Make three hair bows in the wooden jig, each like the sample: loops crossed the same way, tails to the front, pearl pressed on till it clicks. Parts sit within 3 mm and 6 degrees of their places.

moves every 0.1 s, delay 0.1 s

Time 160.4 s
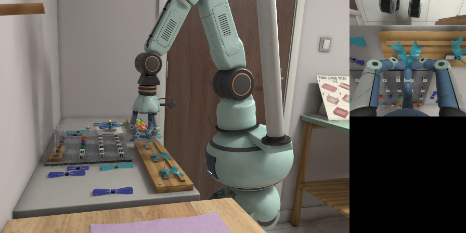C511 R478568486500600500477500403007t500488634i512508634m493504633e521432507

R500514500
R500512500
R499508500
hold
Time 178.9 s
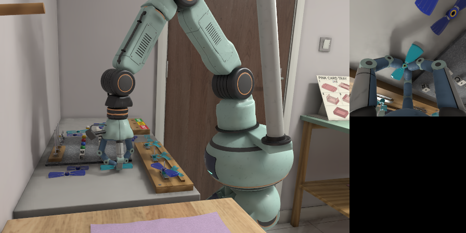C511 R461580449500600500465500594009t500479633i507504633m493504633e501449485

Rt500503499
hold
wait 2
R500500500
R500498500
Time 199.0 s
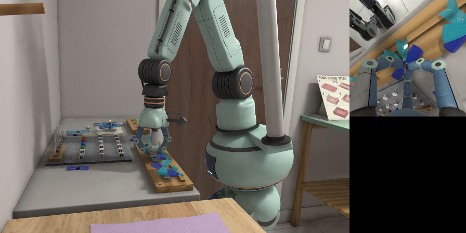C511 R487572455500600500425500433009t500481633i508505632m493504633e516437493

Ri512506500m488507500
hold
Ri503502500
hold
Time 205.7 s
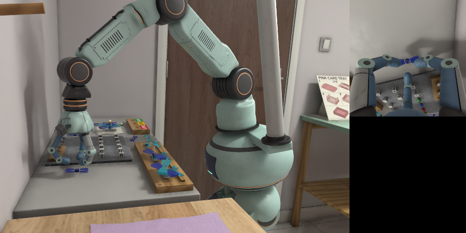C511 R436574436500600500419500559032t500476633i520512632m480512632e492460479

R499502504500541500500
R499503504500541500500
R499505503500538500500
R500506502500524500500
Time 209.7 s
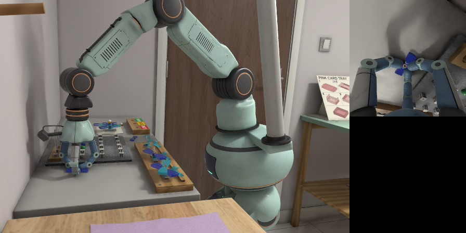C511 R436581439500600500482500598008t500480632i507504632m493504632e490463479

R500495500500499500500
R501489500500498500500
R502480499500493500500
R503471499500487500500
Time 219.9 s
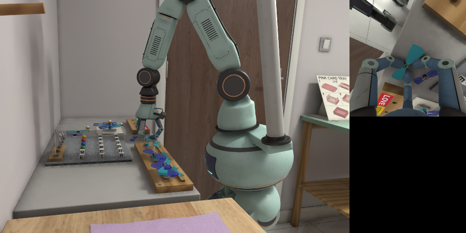C511 R475580526500600500403500474021t500482632i516510632m484510632e508438518

Rt500497500i496497500m504497500
Ri496497500m504497500
Ri496497500m504497500
Ri496497500m504498500
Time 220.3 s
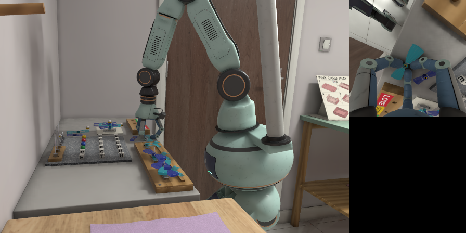C511 R475580526500600500403500474016t500480632i511507632m488507632e508438518

Ri496498500m504498500
Ri496498500m504498500
Ri496498500m504498500
Ri496497500m504497500
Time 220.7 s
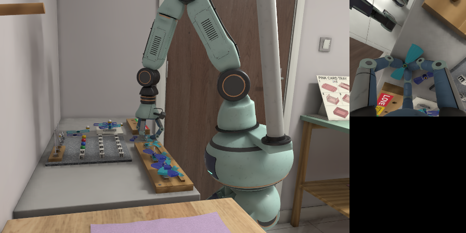C511 R475580526500600500403500474010t500479632i507505632m492505633e508438518

Rt500502500i499499499m501499499
hold
Rt500504499i498499498m502499498
Ri498499499m502499499
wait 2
R500500500
R500498500
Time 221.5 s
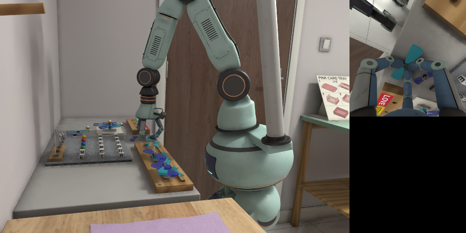C511 R475580526500600500403500474008t500481632i507504633m493504633e508438518

R500495500
R500491500
R500482499500501500500
R500474497500502500500
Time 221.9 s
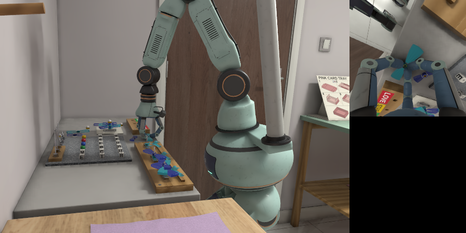C511 R475578526500600500403500474008t500481632i507504633m493504633e511436518

R500470494500502500500
R500471491500502500500
R500476488500503499500
R501481484500503499500
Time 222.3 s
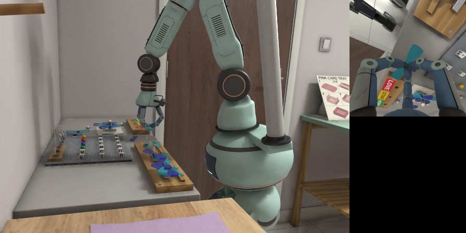C511 R475566524500600500403500477008t500481632i507504633m493504633e523431515

R500488479500503500500
R500493475499503500500
R501497467499503500500
R503499458500504500500
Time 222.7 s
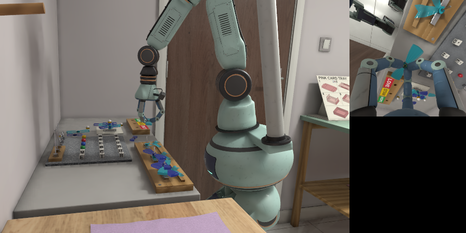C511 R476560515500600500402500482008t500481632i507504633m493504633e529429514

R506500448500506500500
R508501441499508500500
R509501439498508500500
R510500440498507499500
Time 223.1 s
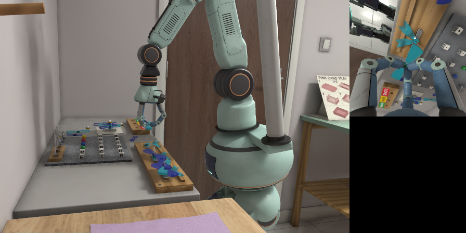C511 R479560494500600501400500491008t500481632i507504633m493504633e530429511

R510500444499506499500
R509501450499505500500
R508502456499504500500
R506502463499503500500
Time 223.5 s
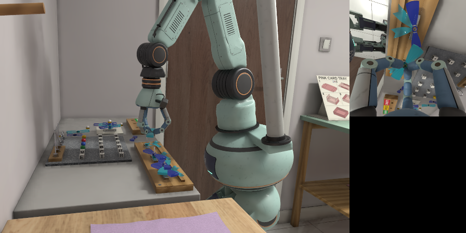C511 R483560471500600501400500500007t500481632i507504633m493504633e526431506

R505505471498502499500
R504508479
R502507489499501500500
R500506496
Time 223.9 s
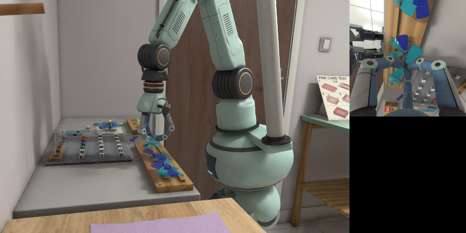C511 R486562458500600500400500503007t500481632i507504633m493504633e522433500

R500504499
hold
hold
hold
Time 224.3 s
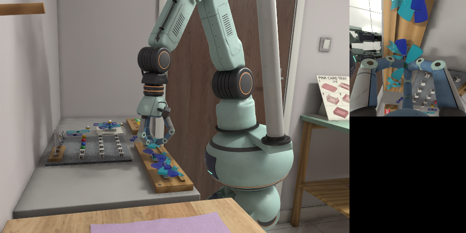C511 R486564456500600500400500504007t500481632i507504633m493504633e521434498

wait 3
R501503501
R502506501
R501507501500501500500
R500507500
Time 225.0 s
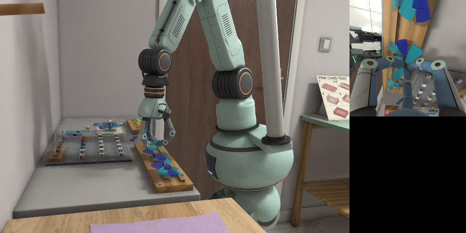C511 R487566457500600500400500504007t500481632i507504633m493504633e521434498

R500508500500501500500
R500509500
R500508500
R500506500
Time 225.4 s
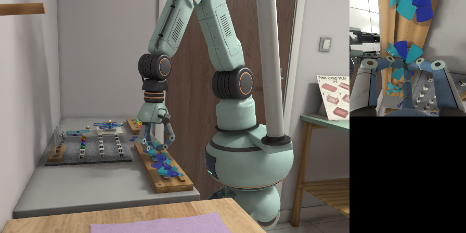C511 R486569457500600500400500505007t500481632i507504633m493504633e519435496

R500504500
hold
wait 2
Rt500501500i499499500m501500500
Rt500501500i499500500m501500500
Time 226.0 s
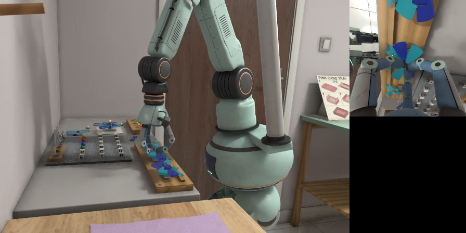C511 R486571457500600500400500505007t500481632i507504633m493504633e517436495

Rt500498500i502501500m498501500
Rt500495500i504502500m496502500
Rt500490500i513507500m487507500
Rt500492500i512507500
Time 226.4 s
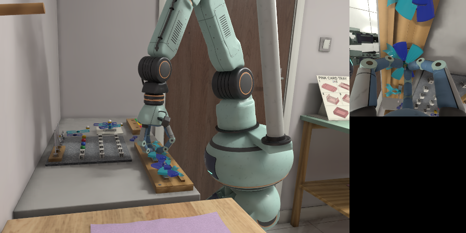C511 R486570457500600500400500505011t500479633i508505633m492505633e517436495

Rt500499500m491505500
Rt500504500i504502500
hold
hold
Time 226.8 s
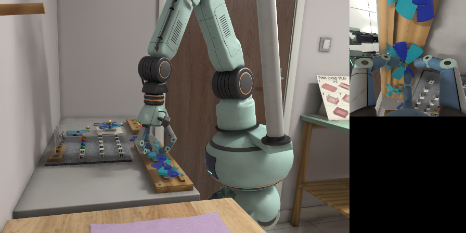C511 R486570457500600500400500505032t500474633i520512633m481511633e517436495

hold
hold
hold
hold
